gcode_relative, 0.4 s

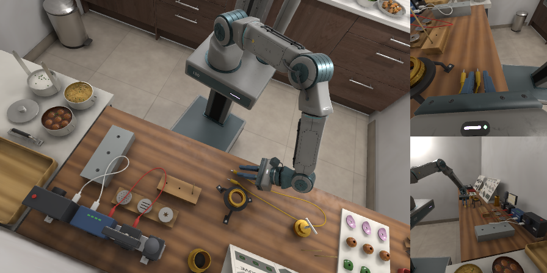R 438 315 31, 15 -82 -56, -98 -18 0, 20. Base. Camera 842 254 881, -46 -14 -88, -51 85 14

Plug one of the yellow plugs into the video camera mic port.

G91 G1 X3.3 Y-4.1 Z-8.0 A0.3 B0.4 C-0.5 S20.0
